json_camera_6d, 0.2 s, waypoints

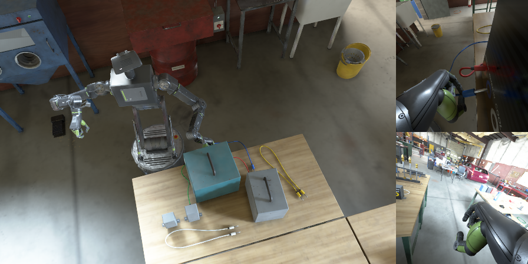R -717 18 1980, 32 73 61, -27 68 -68, 16, tips 17 25 106, 17 68 107, 6 44 74, -10 40 66, -21 39 59. L 84 137 2241, 18 83 53, -78 45 -44, 0, tips 14 -37 106, 19 -54 109, 6 -45 62, -10 -43 55, -22 -42 51. Base. Camera 2040, -6 -50 -86
{"right": {"position": [-0.717, 0.018, 1.980], "rotation": [0.907, -0.051, -0.417, -0.273, 0.684, -0.676], "gripper": 0.016, "thumb": [0.017, 0.025, 0.106], "index": [0.017, 0.068, 0.107], "middle": [0.006, 0.044, 0.074], "ring": [-0.010, 0.040, 0.066], "little": [-0.021, 0.039, 0.059]}, "left": {"position": [0.084, 0.137, 2.241], "rotation": [0.601, 0.339, -0.724, -0.780, 0.449, -0.436], "gripper": 0.000, "thumb": [0.014, -0.037, 0.106], "index": [0.019, -0.054, 0.109], "middle": [0.006, -0.045, 0.062], "ring": [-0.010, -0.043, 0.055], "little": [-0.022, -0.042, 0.051]}, "base": [0.000, 0.000, 0.000]}

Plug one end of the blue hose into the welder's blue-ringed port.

{"right": {"position": [-0.717, 0.019, 1.980], "rotation": [0.908, -0.050, -0.415, -0.272, 0.684, -0.677], "gripper": 0.016, "thumb": [0.017, 0.025, 0.107], "index": [0.018, 0.069, 0.108], "middle": [0.006, 0.044, 0.075], "ring": [-0.010, 0.040, 0.066], "little": [-0.021, 0.039, 0.059]}, "left": {"position": [0.085, 0.140, 2.241], "rotation": [0.601, 0.339, -0.724, -0.779, 0.449, -0.437], "gripper": 0.001, "thumb": [0.018, -0.047, 0.102], "index": [0.021, -0.044, 0.103], "middle": [0.006, -0.044, 0.063], "ring": [-0.010, -0.044, 0.055], "little": [-0.022, -0.042, 0.051]}, "base": [0.000, 0.000, 0.000]}
